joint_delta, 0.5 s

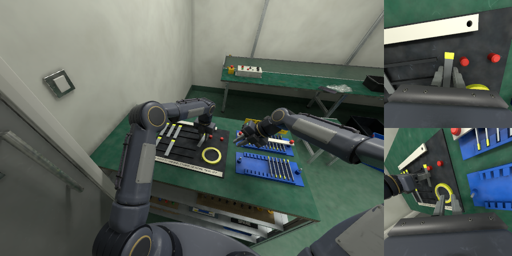R joints 20 36 36 89 -10 54 29, 522 -88 117, 7 55 -83, -23 -80 -55, 15. L joints -7 57 13 63 -33 69 15, 600 86 20, 0 0 -100, -25 -97 0, 23. Torso joints 498. Base. Camera 53 19 635, 69 17 -70, 24 -97 0

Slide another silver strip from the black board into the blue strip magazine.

R522509516493511511461500 L497489505492512516504477 B500500500
